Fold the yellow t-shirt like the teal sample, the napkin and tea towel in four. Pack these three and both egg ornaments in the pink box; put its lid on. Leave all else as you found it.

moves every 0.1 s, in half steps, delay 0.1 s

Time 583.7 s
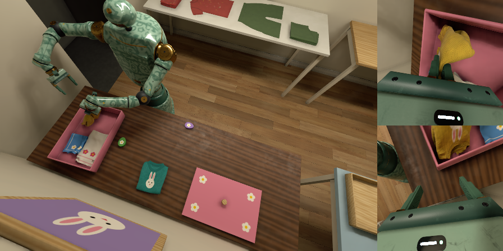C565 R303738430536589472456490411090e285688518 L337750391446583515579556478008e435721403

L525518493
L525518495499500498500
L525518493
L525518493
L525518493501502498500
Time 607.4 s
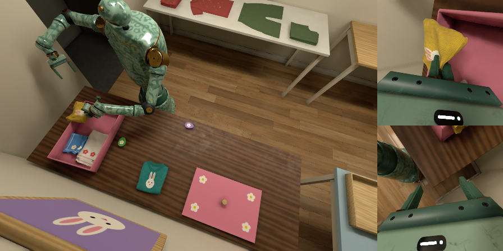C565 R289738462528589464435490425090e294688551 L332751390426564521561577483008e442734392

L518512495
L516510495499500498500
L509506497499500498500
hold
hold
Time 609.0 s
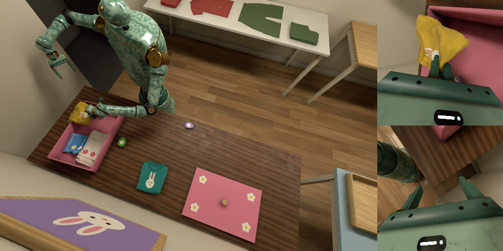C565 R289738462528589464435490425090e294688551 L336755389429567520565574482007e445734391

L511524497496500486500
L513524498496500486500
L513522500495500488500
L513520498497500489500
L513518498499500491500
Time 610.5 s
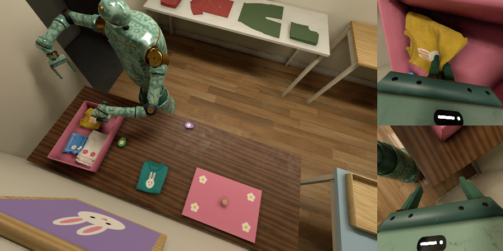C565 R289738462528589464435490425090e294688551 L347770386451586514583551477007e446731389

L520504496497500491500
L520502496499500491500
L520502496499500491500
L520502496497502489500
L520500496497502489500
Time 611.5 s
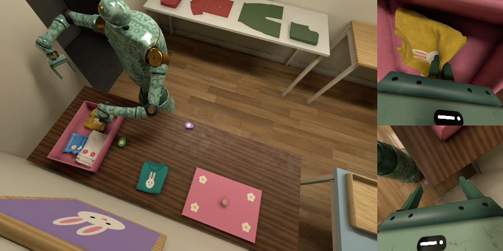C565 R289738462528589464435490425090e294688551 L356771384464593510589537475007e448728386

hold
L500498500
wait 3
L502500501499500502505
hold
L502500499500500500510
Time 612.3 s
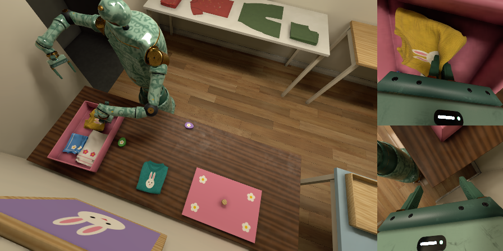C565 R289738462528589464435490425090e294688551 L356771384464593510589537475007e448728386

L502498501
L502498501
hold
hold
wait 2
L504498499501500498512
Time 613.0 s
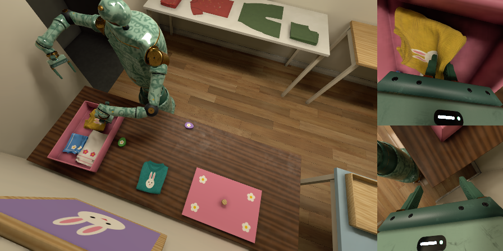C565 R289738462528589464435490425090e294688551 L356771384464593510589537475018e448728386

L509498499499500498523
L509498497499500498500
L511496497499500496511
L511496497499500496500
L511496497499500498511
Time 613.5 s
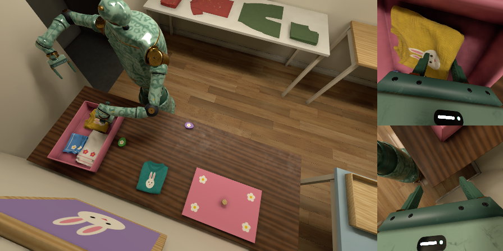C565 R289738462528589464435490425090e294688551 L358771383467594509590534475052e449727385

L513498498499500498500
L516498496499500498510
L513498498499500496500
L509494499499500496503
L504484499499500496500
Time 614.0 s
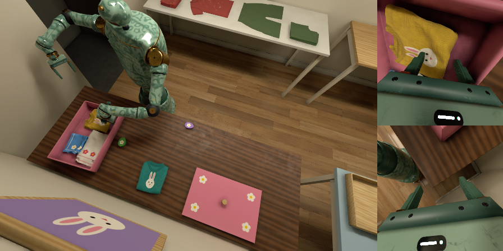C565 R289738462527589464435490425090e293688551 L362770382470595508591532474076e450726384

L504474499499500496503
L504466499498498493500
L504462499498494493504
L499458502499486491500
L497458503500478487504
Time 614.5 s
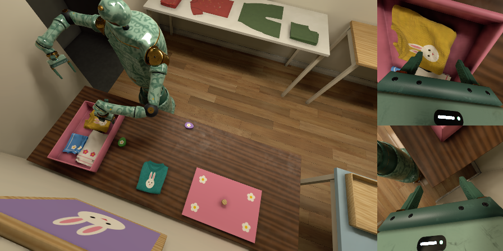C565 R289738462528589464435490425090e294688551 L363763382474596506594526477083e449722381

L492454506498476485500
L487452509498474487503
L484448512498474487500
L483452514500476487500
L489468509500486492500
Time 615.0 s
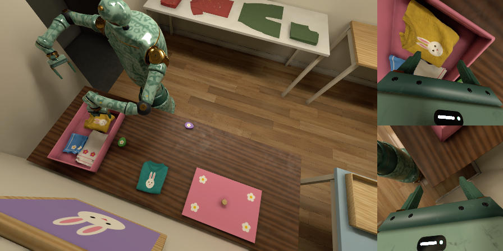C565 R289738462527589464435490425090e293688551 L359750384485599500599515499090e440711378

hold
L500498500500500500500
hold
L503498497
L521498479497504497500
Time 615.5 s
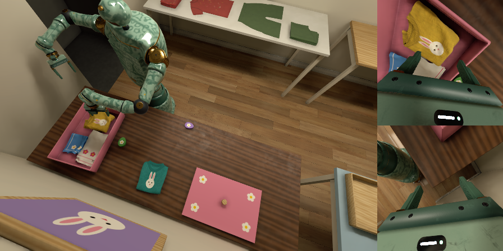C565 R289738462528589464435490425090e293688551 L358747385488599500599512503090e436707378

L542500458495510494497e530502490
L551500449496512493500e539502489
L551502451494512492500
L546500451494512494500
L546500453494512494497
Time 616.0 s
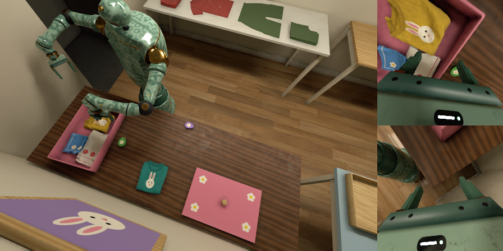C565 R289738462528589464435490425090e294688551 L369748374493600496600507494087e443706376

L543500457494512492500
L539502460494510492500
L537504461497510495500
L534506464501508498500
L534508464500508500500
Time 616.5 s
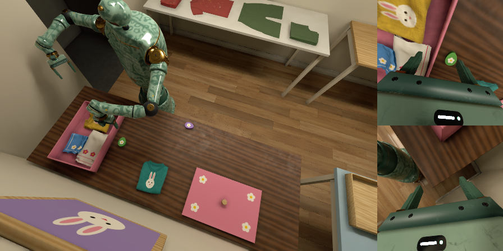C565 R289738462528589464435490425090e294688551 L379748362498600493599501483084e451706374

L531512466500508500497
L529518467501508498500
L528520469502508499500
L528522471502508501500
L525524472500508500497
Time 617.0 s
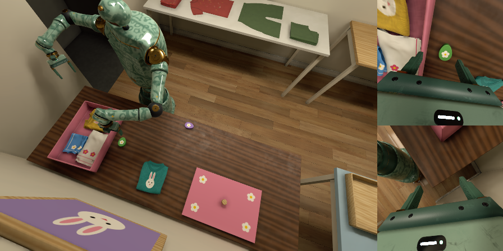C565 R289738462528589464435490425090e294688551 L387753353498600495597501476081e458708374

L522528475501508498500
L520526477501506498500
L513516485500504500500
hold
hold
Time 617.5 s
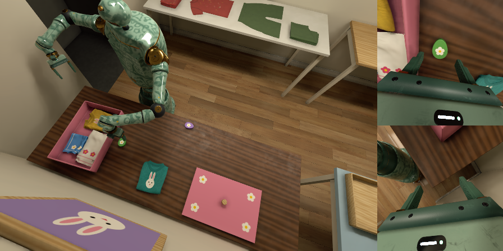C565 R289738462527589464435490425090e294688551 L392759348498600495596500471078e461711375

hold
L499518498500496500497
L498534493500494500494
L499540491498494499500
L499536491498494501500
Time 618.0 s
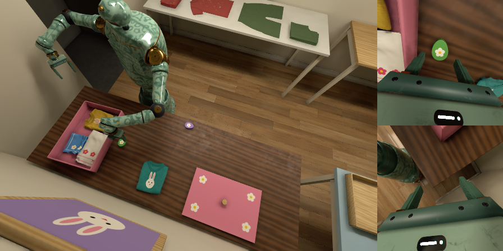C565 R289738462527589464435490425090e294688551 L392762347498600495596500473072e460713376

L499532496499494502500
L499530496499494502500
L499528498
L501526498
L500524500
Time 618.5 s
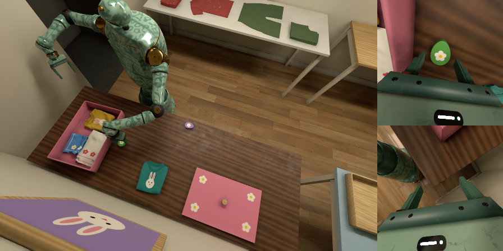C565 R289738462527589464435490425090e294688551 L391772345498600495597501478072e459717378

L500522500
L501520498
L501516498
L500510500
hold
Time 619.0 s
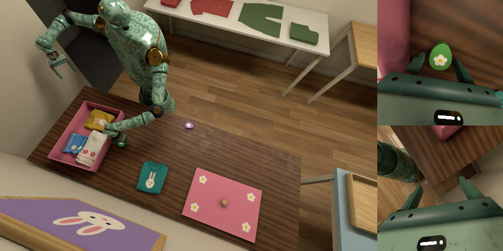C565 R289738462527589464435490425090e294688551 L391777345498600495597501478072e458719379

hold
hold
L502498501500500500496
hold
L502498501500500500496
hold
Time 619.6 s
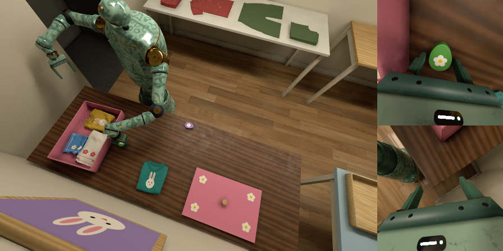C565 R289738462527589464435490425090e294688551 L391778345498600495597501478068e458720379

L500500500500500500496
hold
L499500502500500500496
hold
L500498500500500500496
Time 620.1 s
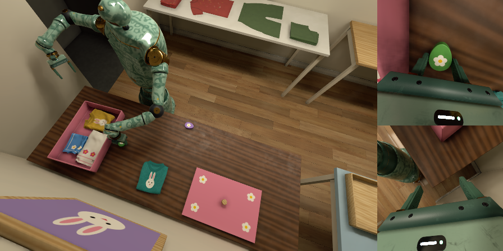C565 R289738462528589464435490425090e294688551 L391778345498600495597501478056e458720379

hold
L502498501500500500496
hold
hold
hold
L500484500
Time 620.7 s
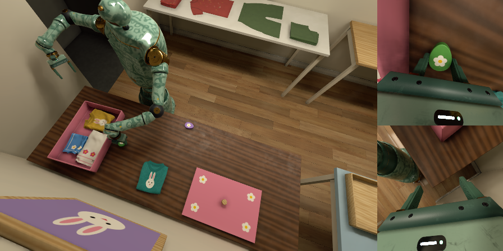C565 R289738462527589464435490425090e294688551 L391778345498600495597501478052e458720379

L500466500
L500456500
L498454501
L495452503498500499500
L491446501498502501500
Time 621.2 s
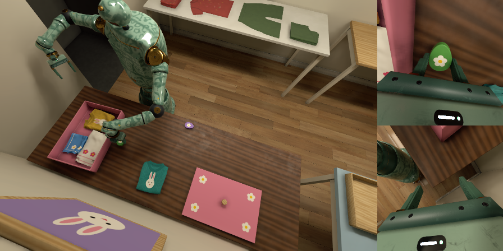C565 R289738462528589464435490425090e294688551 L391771345498600494597501478052e459716377

L482440503498502501500
L474440503496502501500
L465454504496502501500
L458468506496502501500
L450484506496502501500
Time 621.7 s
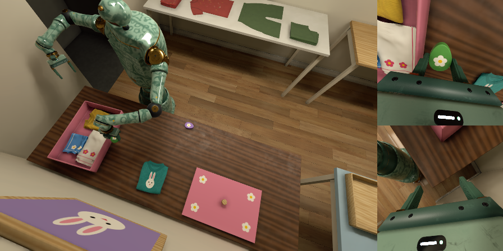C565 R289738462527589464435490425090e293688551 L385756346497600491597501476052e455710375

L441494507496502501500
L430500510495502503500
L426500509495502503500
L431500508495504503500
L439502507493504502500
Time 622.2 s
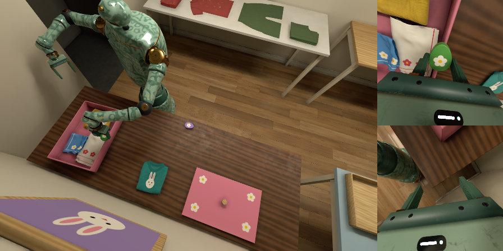C565 R289738462527589464435490425090e293688551 L369754348496599488597501474052e440709377

L452510506
L463522503
L472534502
L479544502
L487544502
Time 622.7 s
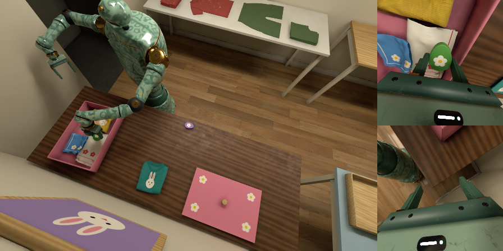C565 R289738462527589464435490425090e293688551 L357757349495599485596501473052e427709383

L494538500
L498532499
L502528501
L502524501
L499522502
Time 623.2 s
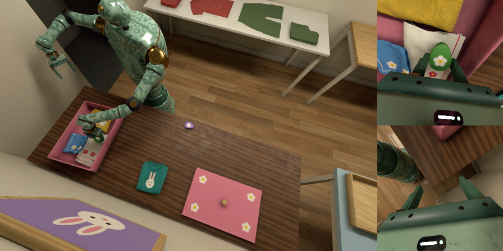C565 R289738462527589464435490425090e294688551 L355769349495599485596501473052e424712386

L499518502
L502516501
hold
hold
hold
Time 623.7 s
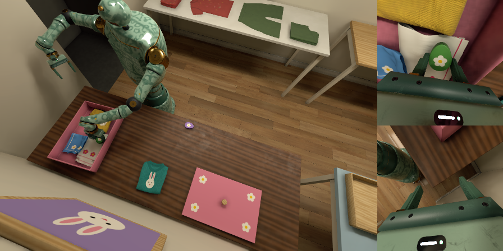C565 R289738462527589464435490425090e294688551 L355773349495599485596501473052e424714387

hold
L500504500
L500508500
hold
hold
hold
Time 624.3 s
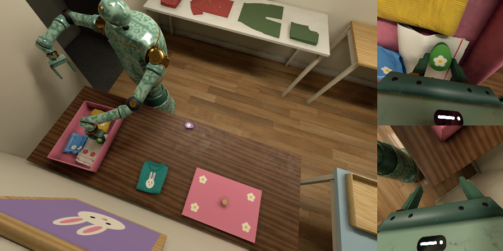C565 R289738462528589464435490425090e294688551 L354774349495599485596501473052e423714387

L502500501500500500512
hold
hold
hold
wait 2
L500488500
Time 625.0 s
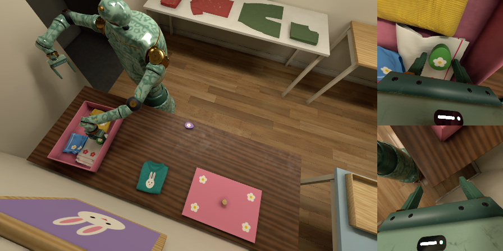C565 R289738462528589464435490425090e294688551 L355775349495599485596501473064e423714387

L500476500500500500503
L499468502500500500503
L501466504
L499462502498498501500
L497458503495496503500
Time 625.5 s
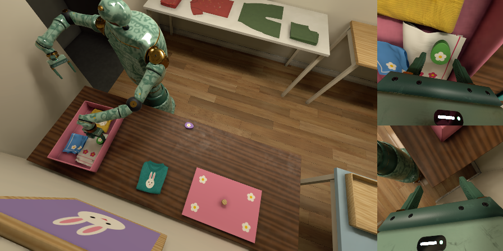C565 R289738462528589464435490425090e294688551 L354768349495599485596501473067e424712386

L496450505494494505500
L493446508493492504500
L491442510493492504500
L491442510493494504500
L492442506490492505500
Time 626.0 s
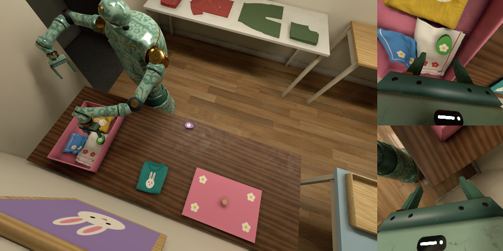C565 R289738462528589464435490425090e294688551 L353754351492597478598503478067e426709383

L493446504488488507500
L491446503486488510500
L493446504484488510500
L493444504484486510500
L493446502484486510500
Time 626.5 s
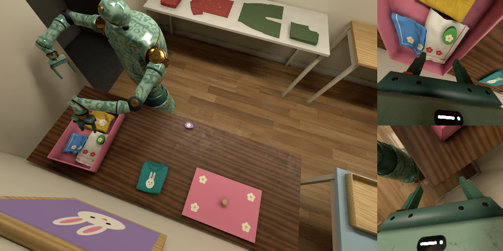C565 R289738462528589464435490425090e293688551 L350739352487593465599509488067e428705381

L498468501489492507500
hold
hold
L500500500
hold
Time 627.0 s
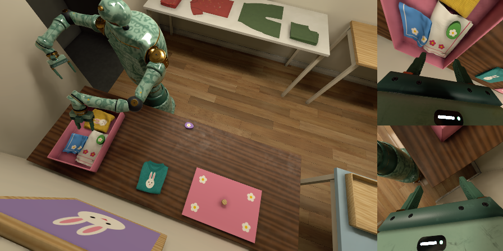C565 R289738462528589464435490425090e293688551 L350734352485590459599513493067e428702380

B499503501
B498508502
B497515503
L504498499 B496521505
B495527506
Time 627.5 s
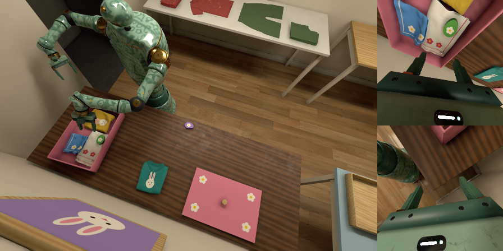C565 R293738459528589464435490424090e296688549 L354734350486590459599513493067e432702379

B494532507
B492537509
B491542510
B490546511
B489551512
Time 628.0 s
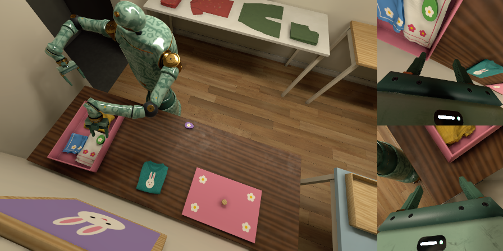C565 R313738446529589465438490422090e311688538 L377734339487590458599513496067e452702371

B489555513
B488557513
B487560514
B487561515
B487562515
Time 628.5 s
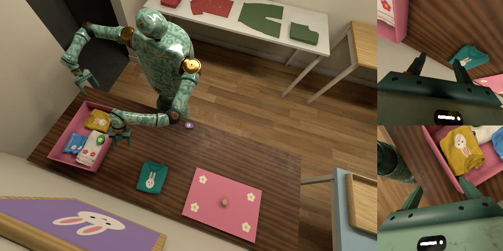C565 R343738428531589467442490419090e337688519 L413734324489590458599513501067e485702360

B487563515
B487563515
B486563515
B487561514
B487559514
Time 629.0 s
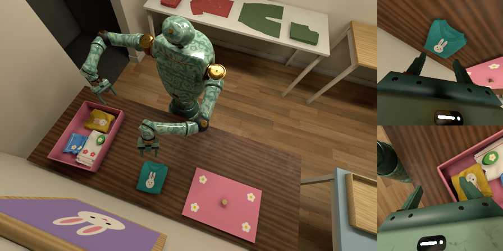C565 R379738408532589468446490416090e367688500 L454734309491590457599513507067e524702349

B488557513
B488555513
B490551512
B490547511
B491542510
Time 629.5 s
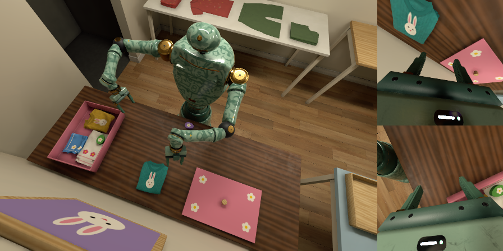C565 R411738394534589470450490414090e395688484 L491734298493590457598513511067e559702341

B492538509
B493534508
B495528506
B496521505
B497515504
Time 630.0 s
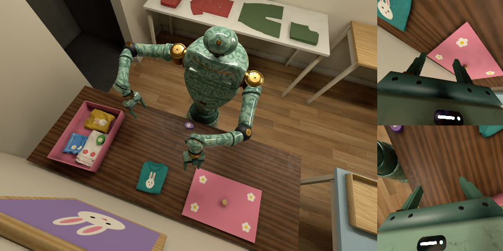C565 R431738385535589471453490412090e413688474 L513734292494590456598513514067e582702336

B498509502
hold
hold
hold
hold
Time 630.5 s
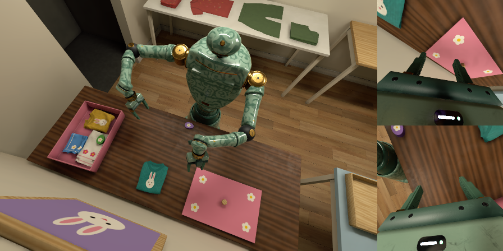C565 R434738384535589471453490412090e418688472 L517734291495590456598513515067e587702335

hold
R529504501504512501500 L518504489499502498500
R555508498510524503500 L532508478497502495500
R568510498511530505500 L540510472495502494500
R566510497511530505500 L540510472495504494500
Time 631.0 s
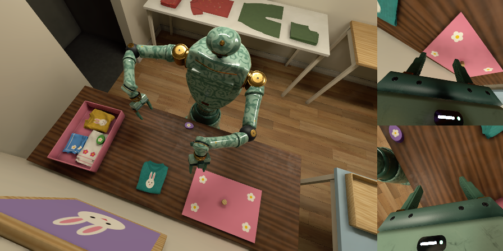C565 R441739384530591471444493418090e417688472 L521735288496589455598511514067e589703335

R563512498510530503500 L537512476495504494500
R561512498510530503500 L537510476495504494500
R561512500511530504500 L537512476495504494500
R561510500511530504500 L537512474495502494497
R561512500511530504500 L535512475495502494500
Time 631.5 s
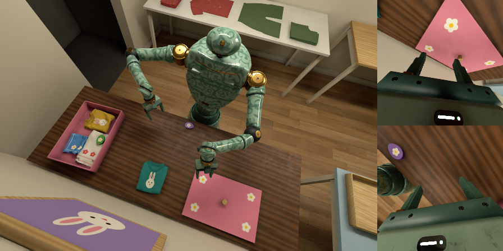C565 R456742383520594473425497434090e417690465 L530738281499588452599507510067e596704335

R559514499511530504500 L534512477495504494500
R557514499511530504500 L534512477497504495500
R556512501510530503500 L536512478495504494500
R554512500510530503500 L534514479495504494500
R552514501510528501500 L532514478497504497500
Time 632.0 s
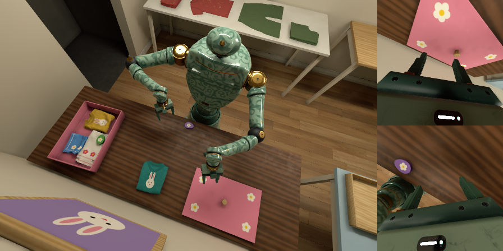C565 R473746383509597479409499459090e418693449 L540742274502586448600501506064e602706335

R551514499508526500500 L532514478498504499500
R552514499508526500500 L532514478496504499500
R552514499508526500500 L531514480496506499500
R550516501508526500500 L531514480498506501500
R548516500506526500500 L529516482498506501500
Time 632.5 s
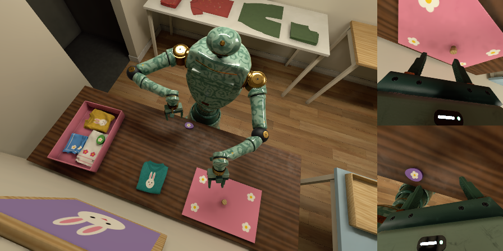C565 R486751382503599486402501482090e423695431 L548746268501584446600500502064e609707335

R550516501507526498500 L529516482
R548516500507524498500 L529516482498504499500
R546516499506524500500 L529516480496506501497
R546516499506524500500 L529518482496506501500
R546516499508526500500 L528518483498506499500
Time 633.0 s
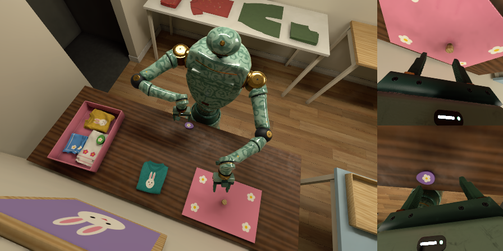C565 R499755382501600492400501506090e431696416 L556751263498583444600500497064e615709336

R544518501509526499500 L526518483498506499500
R542518500507524498500 L526518483498506501500
R542518500506524500500 L528520483496504501500
R537516501506522500500 L525518487496504501500
R525510501504514499500 L515510492
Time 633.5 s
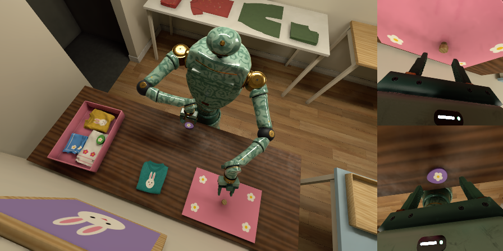C565 R510760381500600499404500529090e441697405 L563756258496582442600500492061e619710338

L505502497500502500500
hold
hold
hold
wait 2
L498498501
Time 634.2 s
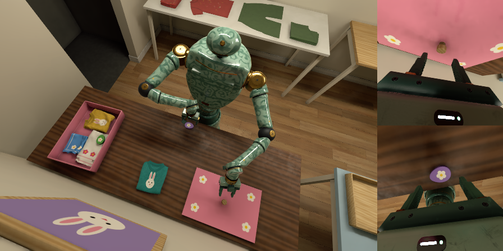C565 R512761381500600500406500533090e443697403 L564757257495581442600500491061e621711338

hold
hold
L502498501
hold
R500506500 L501504498
R500520500 L501512490
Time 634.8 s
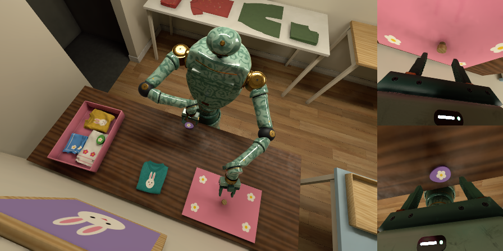C565 R512761381500600500405500533090e443697403 L564757257495581442600500491061e620711338

R501530502500500500497 L500520485500500500497
R501532502 L501520484
R501530502 L500518487
R501528502 L500516487
R499526502 L500516487
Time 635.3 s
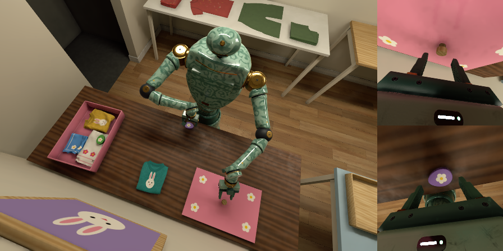C565 R512769382500600500406500533087e444703404 L564762253495582442600500491058e617712338

R500524500 L500514487
R500522500 L501512490
R502520501 L499510491
R501520502 L499510491
R499518502 L500510492
